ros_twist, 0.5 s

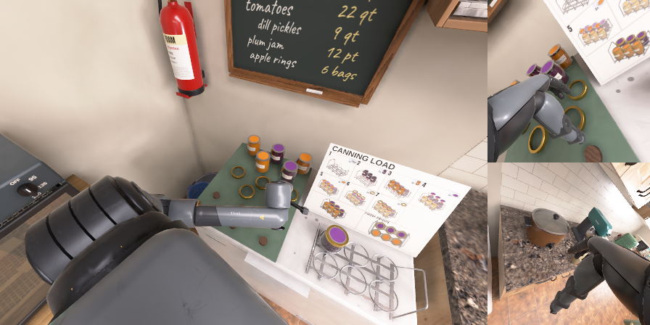R 429 -499 443, 2 -1 -100, 82 -57 2, 96, tips 17 -13 122, 29 106 123, 6 107 125, -18 107 121. L 499 176 79, -1 0 -100, -96 -29 1, 84, tips 17 4 124, 28 -97 125, 6 -97 125, -13 -40 66. Base. Camera 110 51 741, 51 43 -75, 65 -76 0

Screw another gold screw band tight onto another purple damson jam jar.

right_twist: {linear: {x: 0.000, y: 0.000, z: 0.000}, angular: {x: 0.00, y: 0.00, z: 0.00}}
right_gripper: {position: 0.096}
right_thumb: {thumb_x: 0.000, thumb_y: 0.000, thumb_z: 0.000}
right_index: {index_x: 0.000, index_y: 0.000, index_z: 0.000}
right_middle: {middle_x: 0.000, middle_y: 0.000, middle_z: 0.000}
right_ring: {ring_x: 0.000, ring_y: 0.000, ring_z: 0.000}
left_twist: {linear: {x: 0.001, y: 0.047, z: -0.028}, angular: {x: 0.01, y: 0.00, z: 0.22}}
left_gripper: {position: 0.084}
left_thumb: {thumb_x: 0.000, thumb_y: 0.000, thumb_z: 0.000}
left_index: {index_x: 0.000, index_y: 0.000, index_z: 0.000}
left_middle: {middle_x: 0.000, middle_y: 0.000, middle_z: 0.000}
left_ring: {ring_x: 0.000, ring_y: 0.000, ring_z: 0.000}
cmd_vel: {linear: {x: 0.000, y: 0.000}, angular: {z: 0.000}}
